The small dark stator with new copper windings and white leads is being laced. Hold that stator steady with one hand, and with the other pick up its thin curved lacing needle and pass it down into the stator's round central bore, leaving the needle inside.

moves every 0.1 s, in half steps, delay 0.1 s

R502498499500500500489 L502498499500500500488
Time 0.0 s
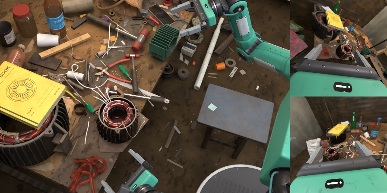C556 R537728475407530478478504597110e630793504 L489749347447541574566466567110e549801261

R499504494 L503504505499502503500
R493514483502500499488 L502514512499508503480
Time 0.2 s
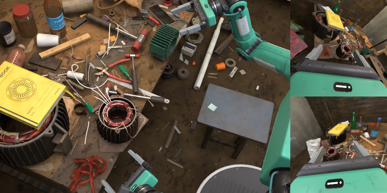C556 R537728475407530478478504597099e629793504 L489749347447541574566466567099e549801261

R482530469501498497500 L500532525498514505500
R471542452502498495489 L497548539497520511488
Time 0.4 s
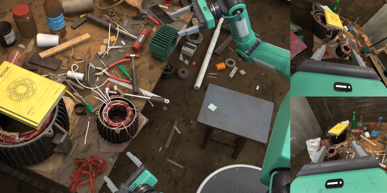C556 R536730472407530478478504597087e629793504 L489751349449541576569467564086e550802261

R465552442503496494500 L498562549496526514500
R462558437504496495489 L497566552496528514488
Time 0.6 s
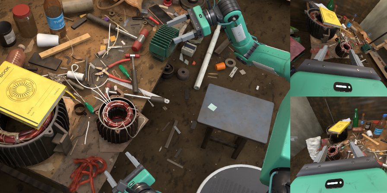C556 R532735466408533477477504597076e627795502 L489758354454540579576471559074e552805262

R461560435503496494500 L498568554496530514500
R461560435503496494488e472532458 L498568554494530515488
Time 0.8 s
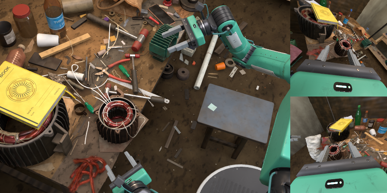C556 R527742459409535476475503597065e625798498 L488765360461539583583476550062e554808264

R460562433503498494500 L498570554494530515500e505522529
R461562435502498495489 L498568554496530514488
